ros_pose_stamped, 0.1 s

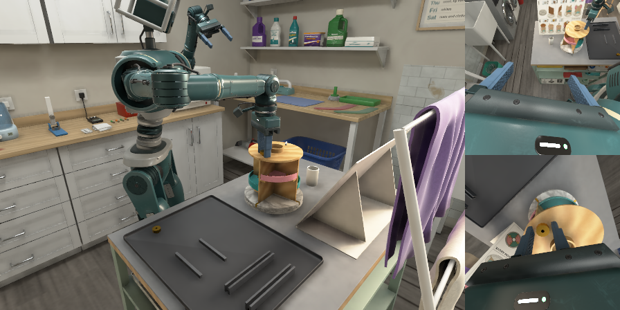R 451 -296 208, 1 1 -100, -37 93 0, 35. L 276 283 538, 61 -48 -63, -75 -61 -26, 110. Base. Camera 382 -1131 532, -4 93 -37, 100 3 -1
right_pose: {position: {x: 0.4515, y: -0.2964, z: 0.2076}, orientation: {x: -0.187, y: 0.982, z: 0.003, w: 0.005}}
right_gripper: {position: 0.0351}
left_pose: {position: {x: 0.2763, y: 0.2831, z: 0.5381}, orientation: {x: 0.792, y: -0.433, z: 0.425, w: 0.070}}
left_gripper: {position: 0.1100}
base: {forward: 0.0000, left: 0.0000, turn_left: 0.000}

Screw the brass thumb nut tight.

right_pose: {position: {x: 0.4518, y: -0.2966, z: 0.2075}, orientation: {x: -0.186, y: 0.983, z: 0.003, w: 0.005}}
right_gripper: {position: 0.0001}
base: {forward: -0.0002, left: -0.0002, turn_left: 0.000}
